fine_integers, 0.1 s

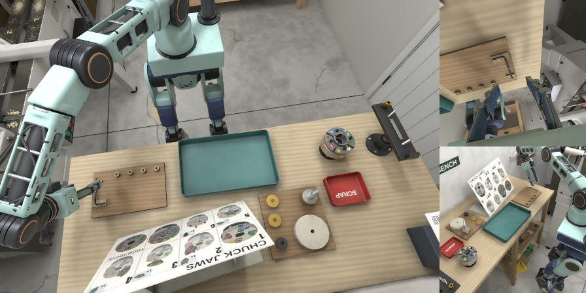R 487 -343 97, -51 -1 -86, 1 -100 1, 70. Base. Camera 740 59 809, -41 5 -91, 16 99 -2
48738,-34344,9710,30157,36,-8264,6989,0,0,0

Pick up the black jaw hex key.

48724,-34347,8012,30007,31,-8706,6989,-2,12,-1
